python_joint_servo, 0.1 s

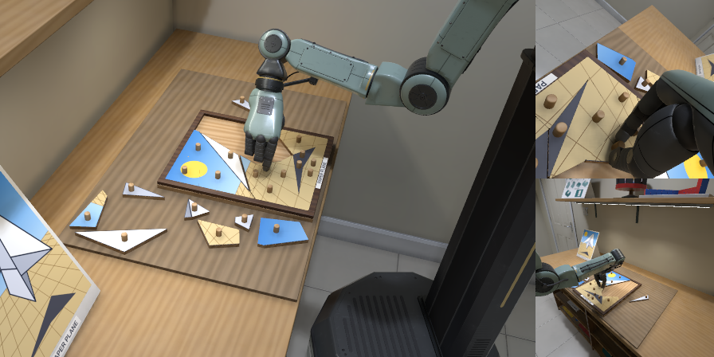R joints 26 8 88 37 -102 -96, 483 -69 50, 0 0 -100, 24 97 0, 3, tips 19 38 149, 22 68 151, 8 53 80, -13 50 71. Torso joints 765. Base. Camera 624 994 895, -11 -76 -64, -99 7 8
arm.servo_j([0.458, 0.139, 1.535, 0.646, -1.782, -1.680])
arm.gripper.move(0.003)
arm.move_thumb(0.019, 0.038, 0.149)
arm.move_index(0.022, 0.068, 0.151)
arm.move_middle(0.008, 0.053, 0.080)
arm.move_ring(-0.013, 0.050, 0.071)
torso.move(0.765)
base.move(0.000, 0.000, 0.000)

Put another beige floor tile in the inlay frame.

arm.gripper.move(0.005)
arm.move_thumb(0.019, 0.036, 0.149)
arm.move_index(0.021, 0.070, 0.151)
